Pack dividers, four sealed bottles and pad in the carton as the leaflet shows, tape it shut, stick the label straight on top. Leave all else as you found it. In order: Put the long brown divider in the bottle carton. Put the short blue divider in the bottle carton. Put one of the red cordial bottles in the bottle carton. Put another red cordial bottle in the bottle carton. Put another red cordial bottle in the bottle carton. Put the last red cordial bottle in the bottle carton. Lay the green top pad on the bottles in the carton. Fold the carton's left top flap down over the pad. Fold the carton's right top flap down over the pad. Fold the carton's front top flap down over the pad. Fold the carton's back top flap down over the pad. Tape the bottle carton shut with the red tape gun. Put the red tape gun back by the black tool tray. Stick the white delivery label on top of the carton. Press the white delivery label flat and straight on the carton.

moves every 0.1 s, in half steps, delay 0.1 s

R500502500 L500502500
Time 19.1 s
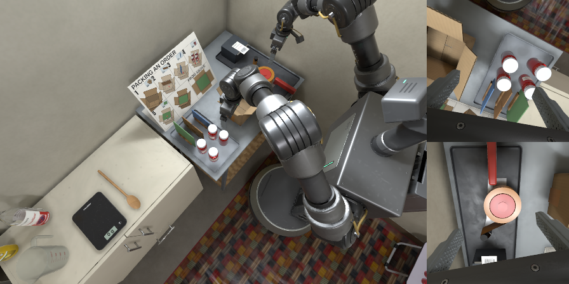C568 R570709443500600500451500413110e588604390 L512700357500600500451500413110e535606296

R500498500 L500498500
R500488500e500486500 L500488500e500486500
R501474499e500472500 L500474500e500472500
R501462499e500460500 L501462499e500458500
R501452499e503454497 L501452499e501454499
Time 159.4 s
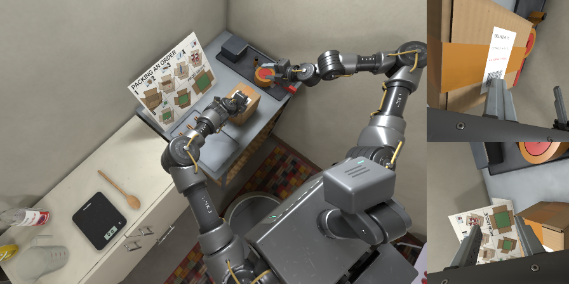C568 R553704415438556555541583462050e658650376 L533724390551564557543423548000e469657299

L455410454500500500535
L443412444
L441418443500502500518e441432440
L449434451e454440444
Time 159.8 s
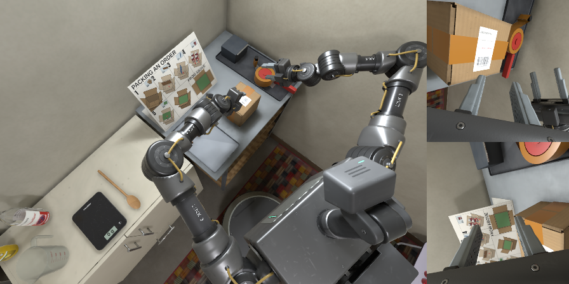C568 R553704415438556555541583463050e658650376 L524706381551564557543423547045e459643291

L462452465
L479474481
L493492493
hold
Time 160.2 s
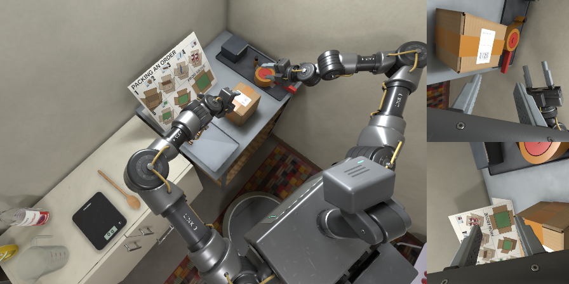C568 R553704415438556555541583462050e658650376 L517697374551564557543423547050e451634282

hold
hold
hold
hold
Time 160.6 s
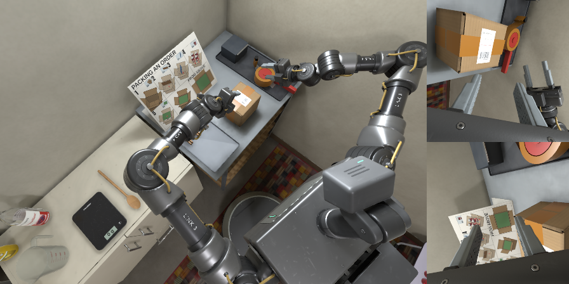C568 R553704415438556555541583462050e658650376 L517697375552564557543423547050e451634282

hold
hold
hold
hold
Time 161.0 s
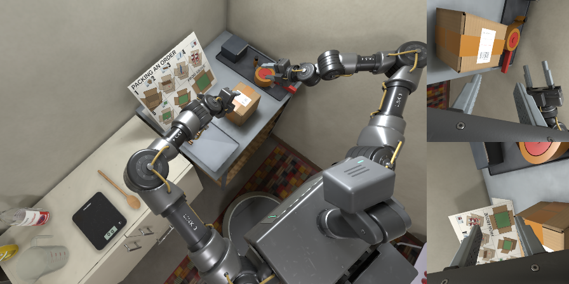C568 R553704415438556555541583462050e658650376 L517697375552564557543423547050e451634282

hold
